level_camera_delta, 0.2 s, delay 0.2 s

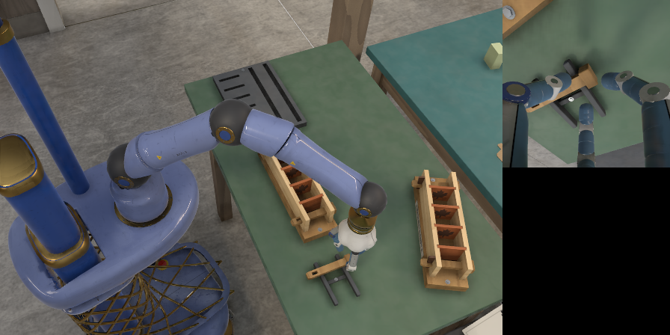R 234 1093 533, 0 100 0, 78 0 -62, 38, tips 0 -27 147, 24 14 147, -24 14 147. Base. Camera 1153, -1 81 59, 100 1 0

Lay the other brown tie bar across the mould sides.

R499523498t500500500i500500500m500500500 B500500500
